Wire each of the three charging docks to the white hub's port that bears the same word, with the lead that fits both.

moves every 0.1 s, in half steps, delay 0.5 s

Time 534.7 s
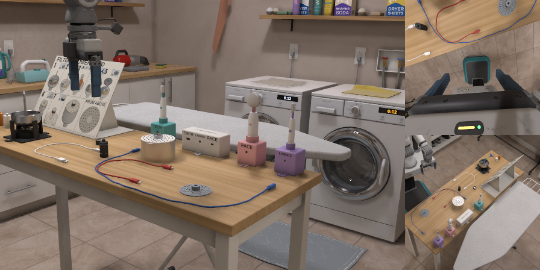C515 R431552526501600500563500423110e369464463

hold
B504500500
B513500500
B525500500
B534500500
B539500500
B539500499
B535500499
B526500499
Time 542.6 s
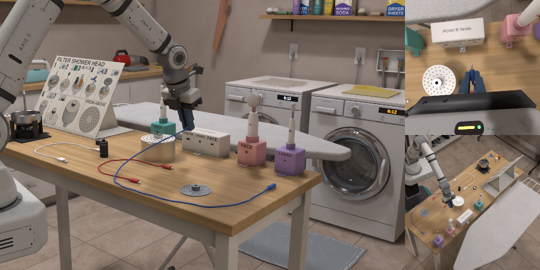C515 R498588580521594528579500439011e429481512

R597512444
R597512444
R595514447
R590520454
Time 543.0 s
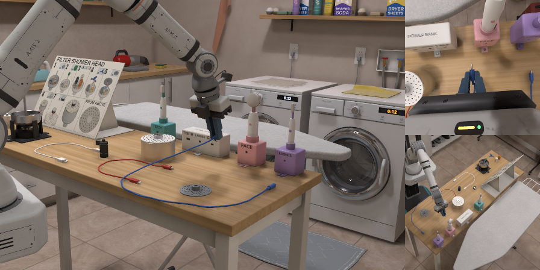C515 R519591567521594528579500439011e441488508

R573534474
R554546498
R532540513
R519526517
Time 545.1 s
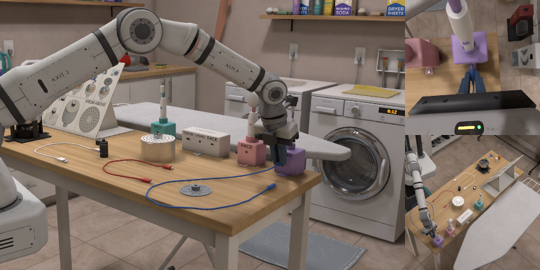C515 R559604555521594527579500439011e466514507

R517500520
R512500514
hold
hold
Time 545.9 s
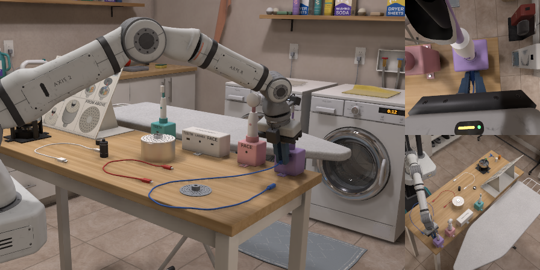C515 R561604558519595526579500439011e468519509

R497500496
hold
hold
R500500498498500500514
R502500500
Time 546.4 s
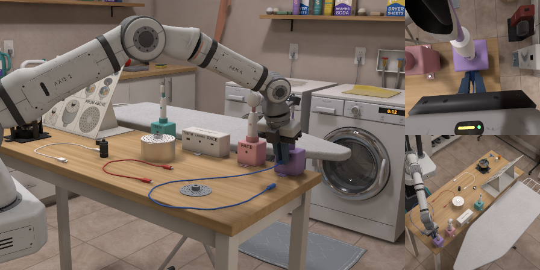C515 R561604558521594527579500439011e467517509

hold
hold
hold
hold
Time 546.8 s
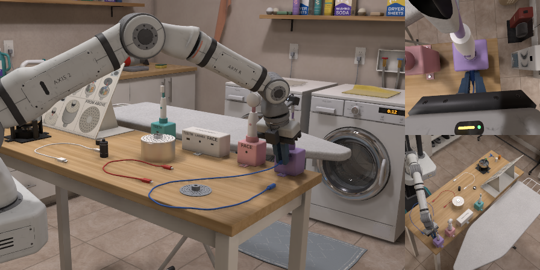C515 R561604558522594528579500439011e467516508

hold
hold
R491482491
R479466481500502500500
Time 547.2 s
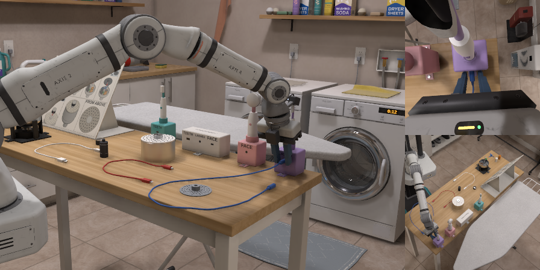C515 R561604558521594527579499439025e467517509

R454456481500508500500
R431460488500516500500
R415474501500532500500
R407490511500546500500
R405500515500554500500
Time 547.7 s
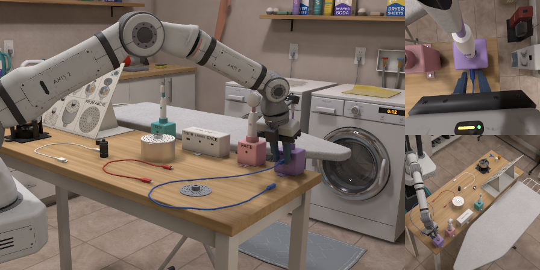C515 R560602557521594527579499439025e467515508

R405500517500554500500
R405500515500554500500
R405500515500556500500
R405500515500556500500
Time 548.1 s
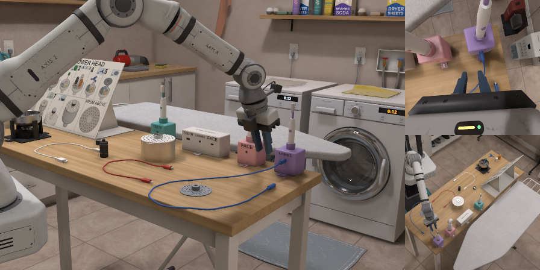C515 R542595556528594522563499422025e452496507

R405498515500556500500
R405500513500556500500
R403500513500556500500
R403504515500556500500
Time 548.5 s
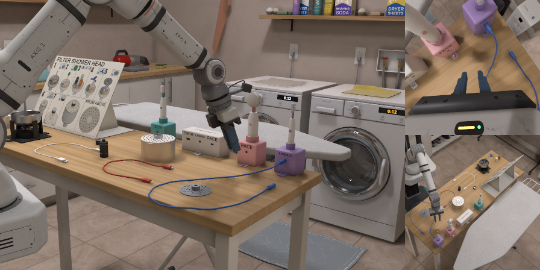C515 R521596560535593510527500404025e438487511

R405508515500554498500
R417516513500548498500
R433520510500540500500
R456522505500528502500
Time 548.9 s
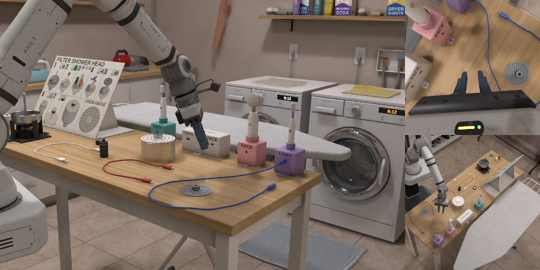C515 R500596563536593495487500401025e427482515

R474520502500518500500
R486514502500512500500
R490508502
R496502501500504502500
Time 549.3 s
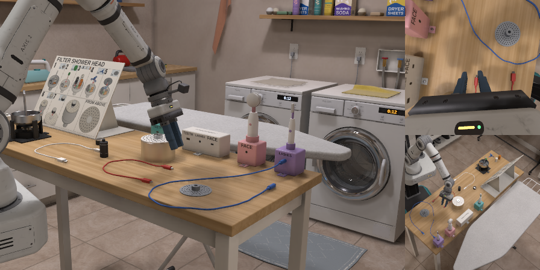C515 R482598566533593483453501412025e421482521

hold
R502500500500500500500
hold
hold
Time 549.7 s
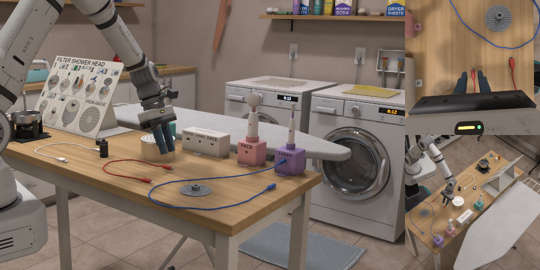C515 R478602567531593480445500417025e420483524

hold
R498516500
R498532500500498498500
R498542500
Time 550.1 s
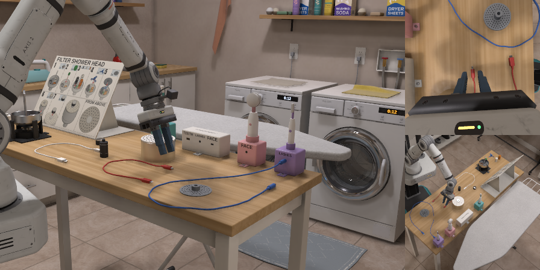C515 R478602567531593479444500417025e420483524

R498540502
R498530500
R500518500
R500510500
R500506500
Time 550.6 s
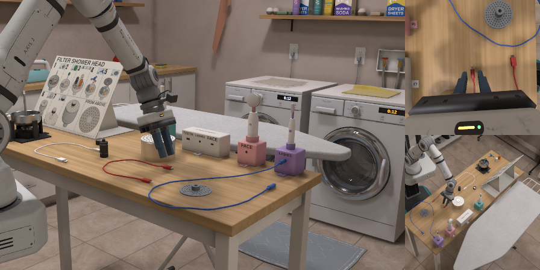C515 R478607567532593479444500417025e422486526

R500504500
hold
hold
R500498500500500500476
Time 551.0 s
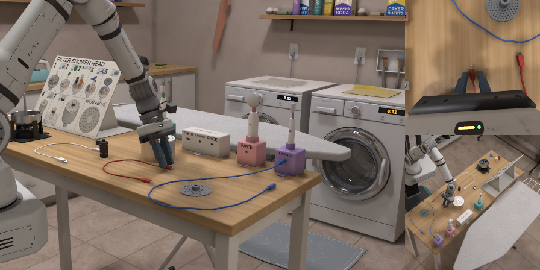C515 R478612567532593479445500417025e424488529

hold
hold
hold
hold
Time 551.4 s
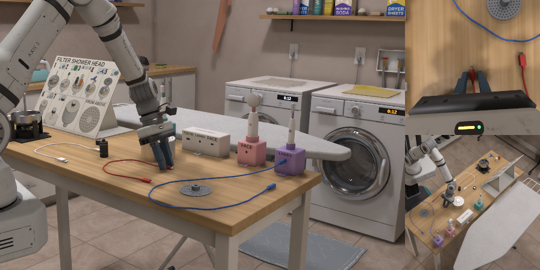C515 R478613567532593479445500417025e424488529

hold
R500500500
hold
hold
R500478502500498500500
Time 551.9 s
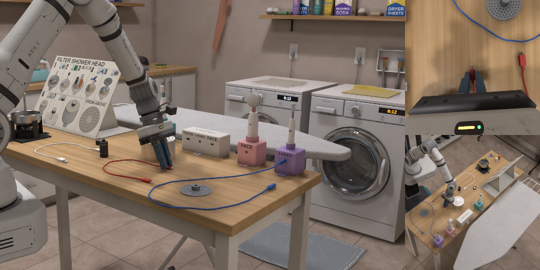C515 R478613567532593479445500417011e424488529

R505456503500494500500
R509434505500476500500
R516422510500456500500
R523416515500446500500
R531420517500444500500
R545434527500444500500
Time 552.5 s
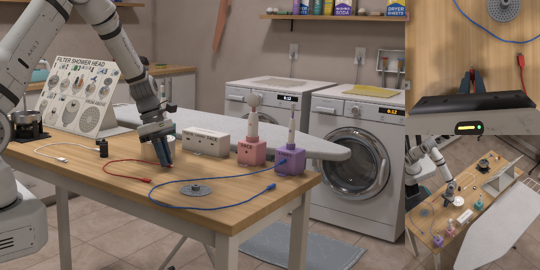C515 R478610567532593480446501416010e423488528

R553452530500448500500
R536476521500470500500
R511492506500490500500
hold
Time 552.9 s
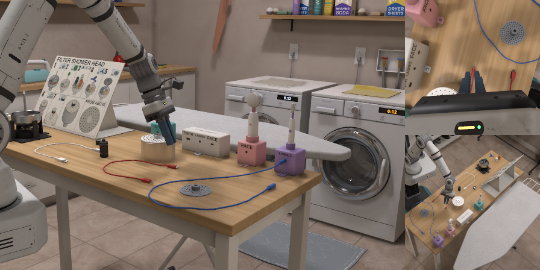C515 R483591570537593493481501402000e417478517

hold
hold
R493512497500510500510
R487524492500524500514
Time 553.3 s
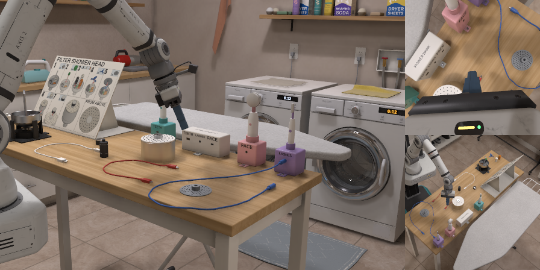C515 R490585574538593502505501400000e418478514

R482540487500538500500
R477550483500548500520
R473552482500548502500
R473546484500544502506
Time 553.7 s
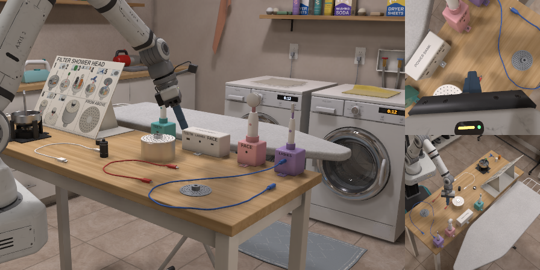C515 R490586574538593501502501400000e418478515

R482534487500534500500
R489524492500524500500
R491514495500514500500
R493508497500508500500
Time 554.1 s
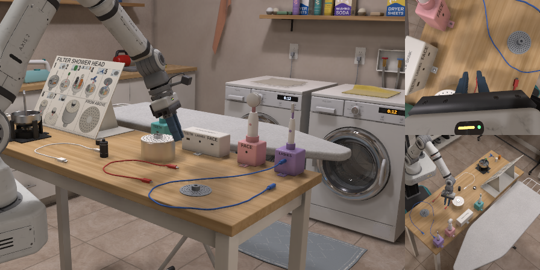C515 R485595571536593490470501404021e420481520

hold
hold
hold
hold
